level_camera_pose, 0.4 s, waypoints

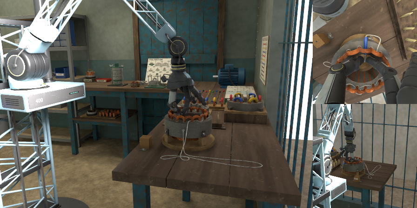R 100 281 1079, 5 100 4, 74 -7 66, 4, tips 0 -14 176, 30 125 157, 0 13 178, -30 124 157. Base. Camera 406, -1 22 98, 100 3 0
R525570520505600504574493566004t500500500i500500500m500500500r500500500 B500500500

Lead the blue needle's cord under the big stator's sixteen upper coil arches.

R526570519505600504574493566000t500505498i500499501m500495498r500499501
